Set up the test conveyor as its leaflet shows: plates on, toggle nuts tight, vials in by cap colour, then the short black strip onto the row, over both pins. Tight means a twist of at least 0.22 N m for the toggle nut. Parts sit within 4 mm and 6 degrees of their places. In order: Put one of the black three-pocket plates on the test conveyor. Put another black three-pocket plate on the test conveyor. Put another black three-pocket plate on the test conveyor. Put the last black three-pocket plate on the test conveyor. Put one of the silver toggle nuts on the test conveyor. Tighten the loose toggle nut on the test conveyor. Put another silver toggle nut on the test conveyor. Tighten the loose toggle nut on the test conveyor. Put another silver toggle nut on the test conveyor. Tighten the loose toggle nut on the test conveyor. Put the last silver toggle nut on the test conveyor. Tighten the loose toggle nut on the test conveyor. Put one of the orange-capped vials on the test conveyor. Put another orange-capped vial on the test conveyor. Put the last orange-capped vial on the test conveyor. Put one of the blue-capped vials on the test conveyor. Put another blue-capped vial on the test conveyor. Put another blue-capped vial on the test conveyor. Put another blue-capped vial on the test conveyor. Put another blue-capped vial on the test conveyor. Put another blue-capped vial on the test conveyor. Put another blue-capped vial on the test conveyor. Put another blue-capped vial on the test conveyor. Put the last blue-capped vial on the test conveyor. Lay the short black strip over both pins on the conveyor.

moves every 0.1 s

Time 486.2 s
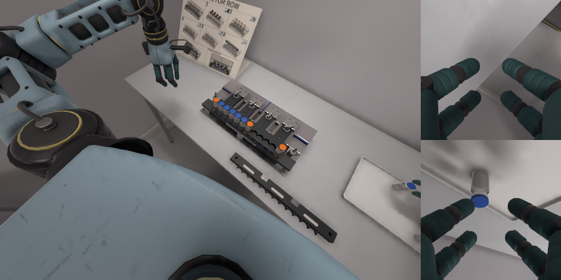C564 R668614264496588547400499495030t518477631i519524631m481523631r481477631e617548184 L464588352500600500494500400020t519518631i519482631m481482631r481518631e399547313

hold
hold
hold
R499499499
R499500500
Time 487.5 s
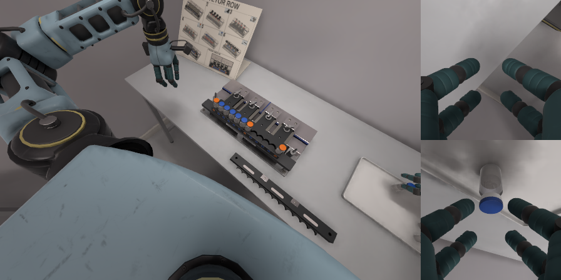C564 R670621270498588547400499496030t518477631i519524631m481523631r481477631e620548193 L464588352500600500494500400020t519518631i519482631m481482631r481518631e399547313

hold
hold
Rt500505500i500495500m500495500r500504500
Ri500490500
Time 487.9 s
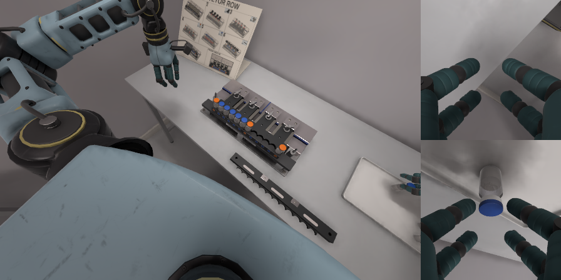C564 R670621270498588547400500496025t518480631i519521631m481521631r481479631e620548193 L464588352500600500494500400020t519518631i519482631m481482631r481518631e399547313

Rt500505500i500496500m500495500r500504500
Rt500505500i500496500m500495500r500504500
Rt501500500i500501500m500496500r500504500
Rt500501500i500499500m500499500r500502500
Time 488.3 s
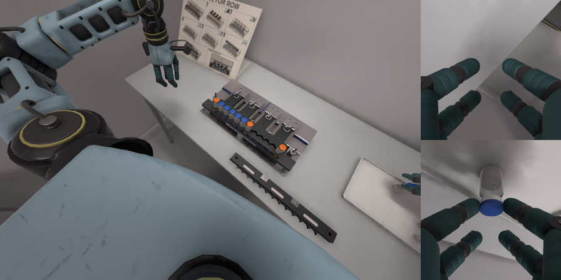C564 R670621270498588547400500496020t519483631i519519631m481515631r481484631e620548193 L464588352500600500494500400020t519518631i519482631m481482631r481518631e399547313

Rt500505498i500491497m500493497r500506498
Rt500511496i500483494m500485494r500513495
Rt500514494i500478491m500481491r500518492
Rm500486493
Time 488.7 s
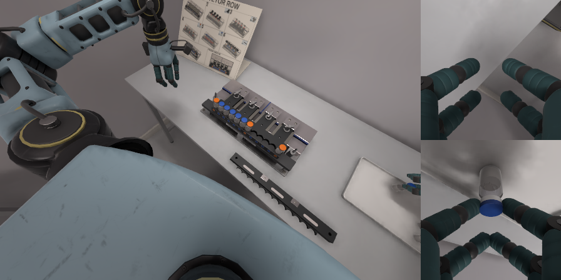C564 R670621270498588547400500496015t519485630i519516631m481505627r481493627e620548193 L464588352500600500494500400020t519518631i519482631m481482631r481518631e399547313

Rt500514495i500478491m500490495
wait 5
R498499500t500512495i500480491m500492496r500509496
hold
hold
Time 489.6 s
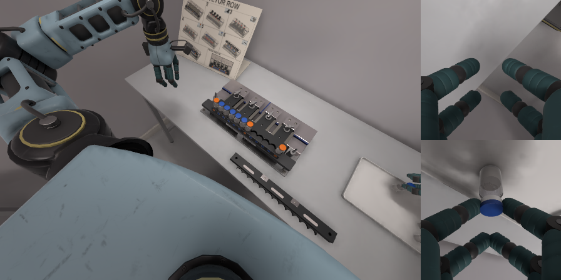C564 R670621271498588547400500496015t519485630i519517631m481505627r481493627e620548193 L464588352500600500494500400020t519518631i519482631m481482631r481518631e399547313

hold
R492487502500499500500
R481476505500497499500
R460472513500493499500
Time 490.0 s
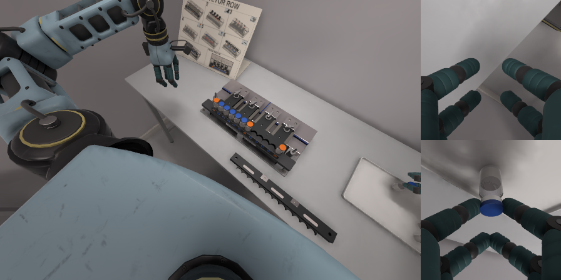C564 R667618271498588547400500495015t519485630i519517631m481505627r481493627e619547191 L464588352500600500494500400020t519518631i519482631m481482631r481518631e399547313

R441475520500490500500
R427478525500487501500
R422479527500486501500
R420479527500486501500
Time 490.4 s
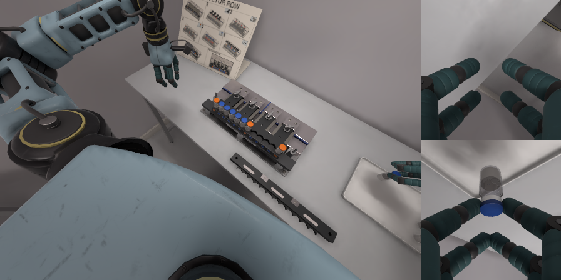C564 R646610279492588546402501482015t519485630i519517631m481505627r481493627e618546185 L464588352500600500494500400020t519518631i519482631m481482631r481518631e400547313

R420479527500486501500e502492506 Le501501501
R419479526500486501500e503489513
R420479527500486501500
R420479526500486501500
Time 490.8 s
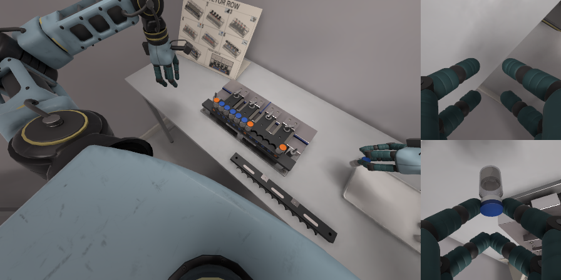C564 R618602289485588544406501467015t519485630i519517631m481505627r481493627e619543189 L464588352500600500494500400020t519518631i519482631m481482631r481518631e400547313

R420480527500485501500
R419480526500485501500
R419481527500485501500e502477549
R419482527500486501500t500512496i501479491e498475555
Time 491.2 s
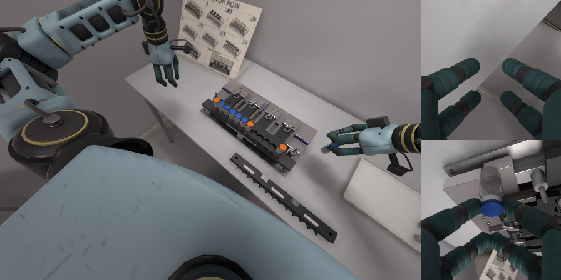C564 R591595298478589541413501452015t519485630i519517631m481505627r481493627e620537201 L464588352500600500494500400020t519518631i519482631m481482631r481518631e400547313

R419485527500486501500e494475558
R418488527500486501500e489479562
R418491527500486501500i501480491r500508497e483482565
R419493526500486501500t500511496i501481492m500493497r500507497e477485566
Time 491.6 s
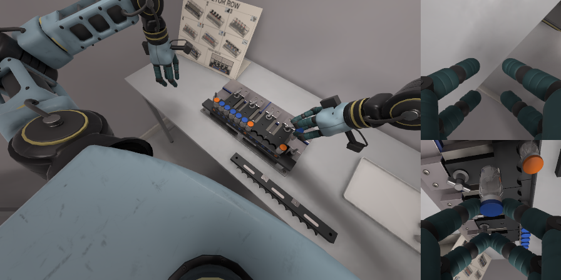C564 R563591308472589536422501438015t519485631i519516631m481505627r481493628e617529223 L464588352500600500494500400020t519518631i519482631m481482631r481518631e400547313

R422496525501486501500i501481492m500494497e472489563
R437506520501489501500t499510496i501482492r500506497e475496551
R456517513501492501500i501482493m500495498e480504538
R477525506t500510497i501483493r500505498e489509523 Le500497500
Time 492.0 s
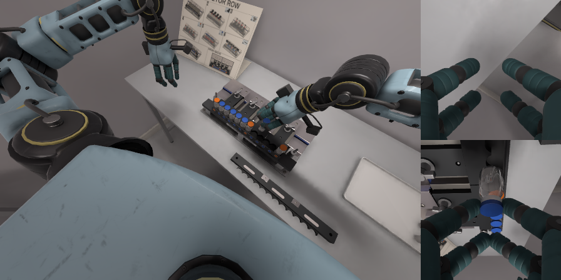C564 R541592315467589532431501428016t518485631i519517631m481505627r481493628e609526241 L464588352501600500494500400020t519518631i519482631m481482631r481518631e400547312

R491528501i501483493e496512513
R498521499t500509497i501483493e499510507
Ri501484493m500496498e500505503
Ri501485494m500497498r500504498
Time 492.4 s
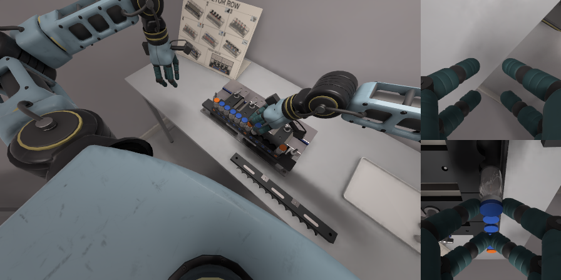C564 R538600316466589532432500427016t518485631i519516631m481505628r481493628e607529245 L464588352500600500494500400020t519518631i519482631m481482631r481518631e400547312

Rt500508497i501485494m500497499r500503499
Ri501486494m500497499
Ri501486494
Ri501486494
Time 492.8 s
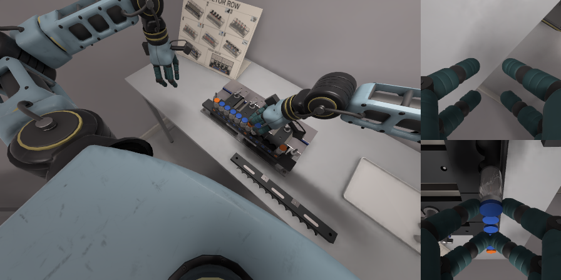C564 R538600316466589532432500427016t518484631i519516631m481506628r481492628e607529245 L464588352501600500494500400020t519518631i519482631m481482631r481518631e400547312

R501500498i501486494
R501500498i501485494
R501500498i501485494r500504498
Rt500509497i501485494m500496498
Ri501485494
Ri501485494
Ri501485494
R500500499500500501500i501485494
R501502499i501485494
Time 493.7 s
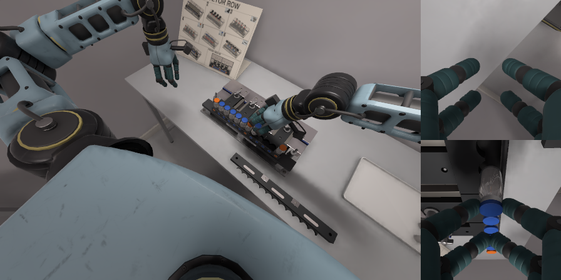C564 R538600316466588532432500427016t518484631i519516631m481505628r481493628e607529245 L464588352501600500494500400020t519518631i519482631m481482631r481518631e400547312

R501503499499500501500i501485494
R501505498i501485494
R500505498i501485494
R500506498i501485494
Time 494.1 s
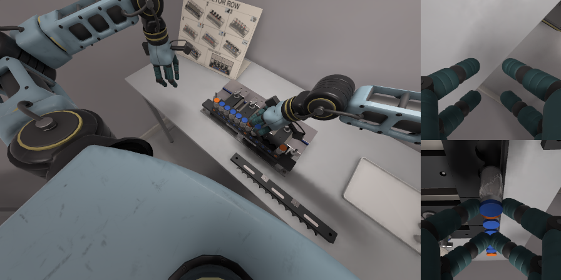C564 R538602316465589531432499427016t518484631i519516631m481505628r481493628e608531245 L464588352501600500494500400020t519518631i519482631m481482631r481518631e400547312

R500505499i501485494
R500506499i501485494
R500506499
R500506498
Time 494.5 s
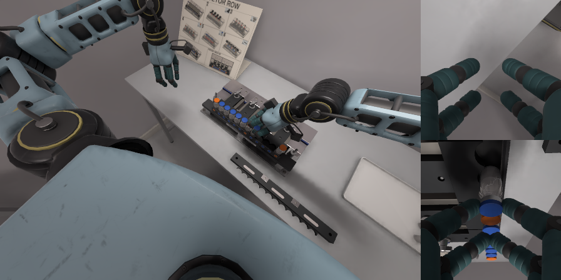C564 R538604316465589531432499427016t518484631i519516631m481505628r481493628e607531245 L464588352501600500494500400020t519518631i519482631m481482631r481518631e400547312

R500504498
hold
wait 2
Rt500505498i501492497m500498499r500502499
Rt501500500i500501500m500499500r500499500
